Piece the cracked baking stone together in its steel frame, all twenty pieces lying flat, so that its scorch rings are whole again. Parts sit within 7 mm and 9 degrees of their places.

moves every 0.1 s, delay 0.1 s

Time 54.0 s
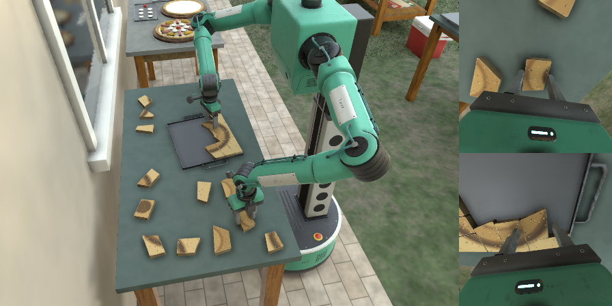C542 R482752582500600500450500587071e475671673 L516754446500600500592500540048e587648413

R500497501 L500495501500500500490
R501492501 L501489501500500500490
R499486502499499500500 L500482504499499500500
R495482504499497500500 L499476509499497500500
R485482510500491500500 L495476520500491500500
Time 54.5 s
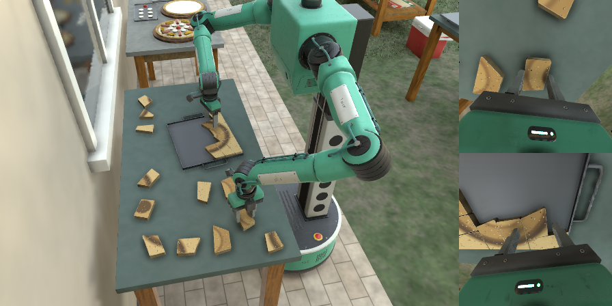C542 R482749583500600500449500586071e474670674 L516751446500600500591500541047e588647413

R472487519500483500500 L489482536500484500500
R460493526500477500500e502477519 L484491550500478500500e464512502
R453497530500473500500 L480496559500474500500e451516504
R451499531500471500500 L479498561500473500500
R451499532500471500500 L481499563501472500500
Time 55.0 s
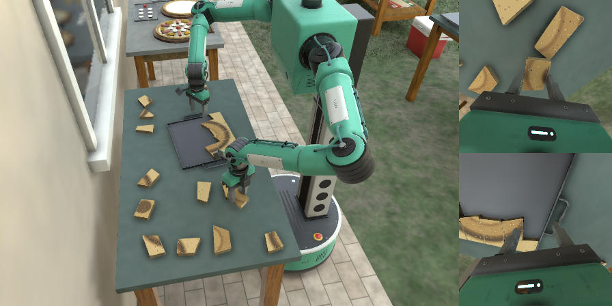C542 R465743593500600499424500565071e475659682 L509743467500600499574501567047e575651414

R452499532500471500500 L481499562501472500500
R452498532500470500500 L481498562500472500500
R451499532500470501500 L480499562500472500500e442527528
R451499531500470501500 L480499562500472500500e443524532
R452499531500471501500 L479498561501472500500
